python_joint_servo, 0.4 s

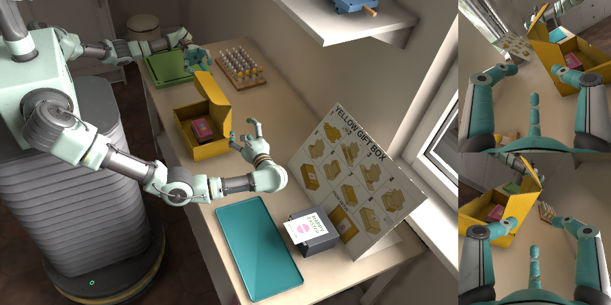R joints 48 22 -2 46 146 -125 46, 599 -195 172, 7 99 -10, 100 -6 3, 64, tips 0 -40 147, 35 20 147, -35 20 147. L joints 46 30 -22 54 154 -105 36, 593 186 171, 9 -99 -10, -100 -9 -3, 64, tips 0 40 147, 34 -20 146, -35 -20 146. Torso joints 322. Base. Camera 200 -979 1036, 27 61 -74, 92 -38 2
right.servo_j([0.829, 0.390, -0.036, 0.811, 2.543, -2.184, 0.811])
right.gripper.move(0.064)
right.move_thumb(0.000, -0.040, 0.147)
right.move_index(0.035, 0.020, 0.147)
right.move_middle(-0.035, 0.020, 0.147)
left.servo_j([0.795, 0.530, -0.382, 0.945, 2.682, -1.839, 0.625])
left.gripper.move(0.064)
left.move_thumb(0.000, 0.040, 0.147)
left.move_index(0.034, -0.020, 0.146)
left.move_middle(-0.035, -0.020, 0.146)
torso.move(0.322)
base.move(0.000, 0.000, 0.000)

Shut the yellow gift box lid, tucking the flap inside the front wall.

right.servo_j([0.843, 0.344, -0.100, 0.839, 2.496, -2.136, 0.912])
right.move_index(0.035, 0.019, 0.146)
right.move_middle(-0.035, 0.019, 0.147)
left.servo_j([0.817, 0.461, -0.389, 0.955, 2.608, -1.842, 0.767])
left.move_index(0.034, -0.020, 0.147)
left.move_middle(-0.034, -0.021, 0.146)
